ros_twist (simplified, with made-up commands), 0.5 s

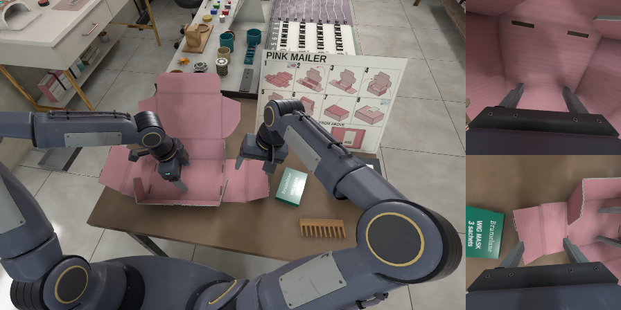R 426 -185 72, -3 26 -97, -11 96 26, 80. L 403 23 16, 4 -20 -98, 98 18 0, 80. Base. Camera 49 -206 677, 56 12 -82, 16 -99 -3

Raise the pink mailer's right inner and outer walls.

right_twist: {linear: {x: 0.004, y: -0.030, z: -0.080}, angular: {x: 0.03, y: 0.00, z: 0.00}}
right_gripper: {position: 0.080}
left_twist: {linear: {x: 0.000, y: -0.001, z: 0.000}, angular: {x: 0.00, y: 0.00, z: 0.00}}
left_gripper: {position: 0.080}
cmd_vel: {linear: {x: 0.000, y: 0.000}, angular: {z: 0.000}}
